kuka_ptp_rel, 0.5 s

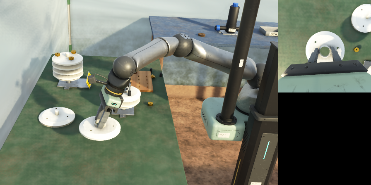R joints -81 71 81 66 -84 74 45, -237 675 117, -8 36 -93, 97 23 0, 42. Torso joints 495. Base. Camera -1235 608 774, 88 -6 -47, -3 -100 6

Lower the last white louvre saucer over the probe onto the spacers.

PTP_REL {A1 13.92, A2 -8.60, A3 2.04, A4 13.42, A5 2.92, A6 5.94, A7 22.04}
GRIP(32.2)
